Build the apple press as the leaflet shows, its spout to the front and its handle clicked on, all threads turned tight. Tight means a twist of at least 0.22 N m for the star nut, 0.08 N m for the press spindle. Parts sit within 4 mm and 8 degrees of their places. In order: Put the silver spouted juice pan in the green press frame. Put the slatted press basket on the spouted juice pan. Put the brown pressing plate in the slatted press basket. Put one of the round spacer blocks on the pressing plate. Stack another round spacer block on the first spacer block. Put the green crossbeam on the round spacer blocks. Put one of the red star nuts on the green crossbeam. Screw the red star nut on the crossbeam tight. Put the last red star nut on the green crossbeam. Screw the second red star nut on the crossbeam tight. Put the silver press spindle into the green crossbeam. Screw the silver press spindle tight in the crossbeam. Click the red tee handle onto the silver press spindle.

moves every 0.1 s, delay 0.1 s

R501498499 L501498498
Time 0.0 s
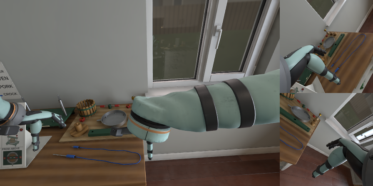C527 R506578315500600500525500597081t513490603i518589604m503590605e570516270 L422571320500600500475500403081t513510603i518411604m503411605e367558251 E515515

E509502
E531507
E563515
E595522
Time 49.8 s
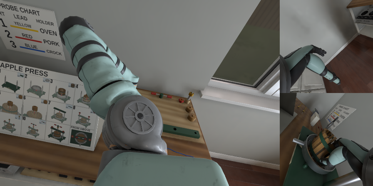C538 R469614387475595517423470557010t512525604i517548605m503548605e459528341 L412567134500600500600500491081t513510603i518411604m503411605e492548091 E415538

R501499500t500497500i500503500m500503500
Rt500492500i500511500m500510500
Rt500494500i501512500
Rt500497500i501508500
hold
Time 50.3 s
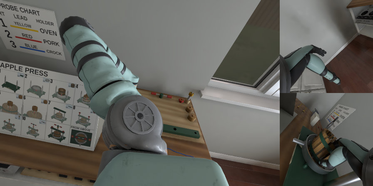C538 R469614387475595517423470557025t512519604i517558605m503557605e460528341 L412567134500600500600500491081t513510603i518411604m503411605e492548091 E415538

hold
hold
hold
R501487500
R501474500
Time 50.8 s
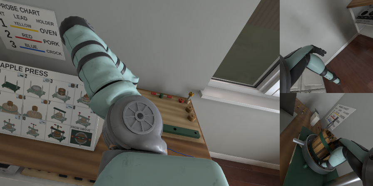C538 R469612387475595517423470557026t512520604i518559605m503558606e459526340 L412567134500600500600500491081t513510603i518411604m503411605e492548090 E415538

R500464500
R501458499
R501455499
R500457500
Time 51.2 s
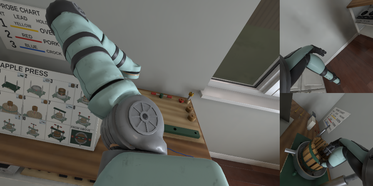C538 R469595387475595517423470557026t512520604i518559605m503558606e456517333 L412568134500600500600500492081t513510603i518411604m503411605e492548091 E415538

R500466501
R501476501
R501487500
hold
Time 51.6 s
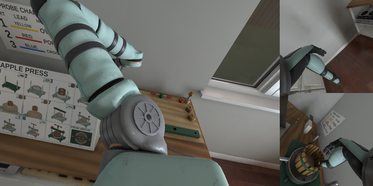C538 R469584387475595517423470557026t512520604i518559605m503558606e455512328 L412568134500600500600500492081t513510603i518411604m503411605e492548091 E415538

hold
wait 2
B501500500
B510500499
B524499497
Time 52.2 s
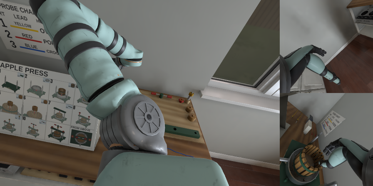C538 R469584387475595517423470557026t512520604i518559605m503558606e454512328 L412567134500600500600500491081t513510603i518411604m503411605e490548091 E415538

B538499496
B545499495
B544499495
B536499496
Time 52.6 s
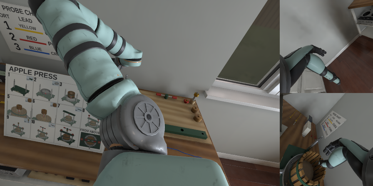C538 R469585387475595517423470556026t512520604i518559605m503558606e454512328 L412568134501600500600499492081t513510603i518411604m503411605e490548091 E415538

B521500498
hold
hold
hold
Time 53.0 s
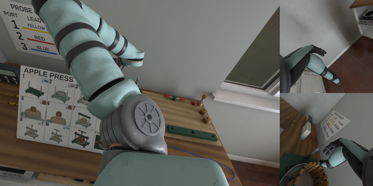C538 R471584387475595517423470557026t512520604i518559605m503558606e458511329 L413567134500600500600500491081t513510603i518411604m503411605e494549090 E415538

hold
hold
hold
hold
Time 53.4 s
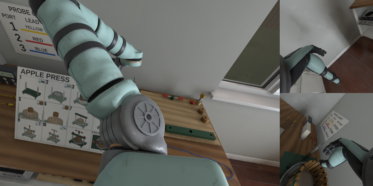C538 R469584387475595517423470557026t512520604i518559605m503558606e455512328 L412568134501600500600499492081t513510603i518411604m503411605e492548091 E415538

hold
hold
hold
R505486497500501500500t500494501i500506501m500507500
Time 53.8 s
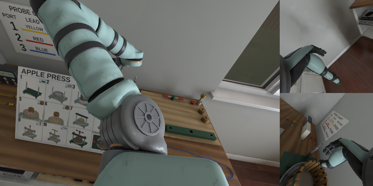C538 R469584387475595517423470557026t512520604i518559605m503558606e455512328 L412567134500600500600500491081t513510603i518411604m503411605e491548091 E415538

R514474493499503499500t500489501i500511501m500512500
R529478486498507498500t500486500i500514500m500514499
R543488480498510498500m500510500
R548494478497511497500
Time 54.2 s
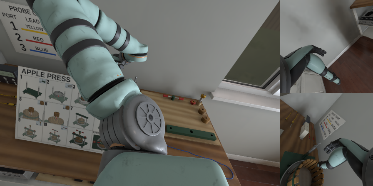C538 R479576383478596517427472563048t512509605i518570606m503570605e458506326 L412568134500600500600500491081t513510603i518411604m503411605e492548091 E415538

R549497478497512497500
R549500478497512497500
R548503478496512496500
R548508478496513496500
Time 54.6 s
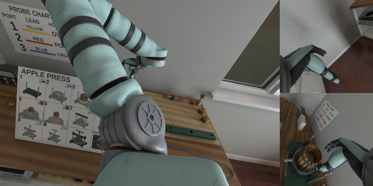C538 R500576373485598517439478576056t512505604i518574605m503573606e464506331 L412568134500600500600500491081t513510603i518411604m503411605e492548091 E415538

R547513479496513497500
R545520480496512497500
R543527481496512497500
R540533483496512498500
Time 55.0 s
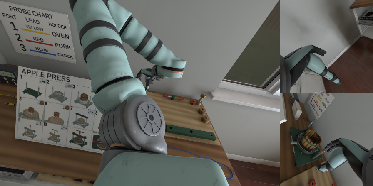C538 R520583364492599513454484587056t512505604i518574605m503573606e476511343 L412568134500600500600500491081t513510603i518411604m503411605e492548091 E415538

R536537485495512498500
R532538485495512498500
R529538486496511498500
R520534491498507498500
